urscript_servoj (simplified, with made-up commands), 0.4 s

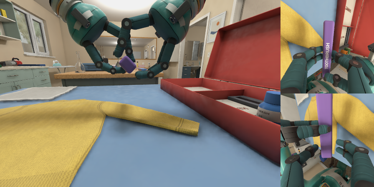R joints 106 76 -68 122 -64 48 -26, 434 -29 149, -1 71 -71, 0 -71 -71, 46, tips 0 -32 145, 12 31 146, -12 31 146. L joints 98 60 -54 110 -74 59 -22, 482 -16 147, 0 -71 -71, 1 -71 71, 17, tips 0 17 145, 12 -17 147, -12 -17 146. Torso joints 375. Base. Head -8 15. Camera 187 -13 146, 96 -14 -26, -14 -99 0
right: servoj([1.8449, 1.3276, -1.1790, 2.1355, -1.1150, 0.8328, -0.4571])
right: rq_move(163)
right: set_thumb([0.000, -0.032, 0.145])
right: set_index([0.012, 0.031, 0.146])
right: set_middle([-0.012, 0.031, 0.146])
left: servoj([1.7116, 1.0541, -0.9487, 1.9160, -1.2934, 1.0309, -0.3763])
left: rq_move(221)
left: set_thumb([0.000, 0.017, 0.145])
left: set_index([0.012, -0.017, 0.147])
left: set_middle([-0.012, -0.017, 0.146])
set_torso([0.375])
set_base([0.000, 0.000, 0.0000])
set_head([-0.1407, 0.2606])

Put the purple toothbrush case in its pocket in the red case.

right: servoj([1.8437, 1.3899, -1.1299, 2.1287, -1.0320, 0.8872, -0.5135])
right: rq_move(162)
right: set_index([0.012, 0.030, 0.146])
left: rq_move(251)
left: set_thumb([0.000, 0.004, 0.140])
left: set_index([0.012, -0.005, 0.143])
left: set_middle([-0.012, -0.008, 0.143])
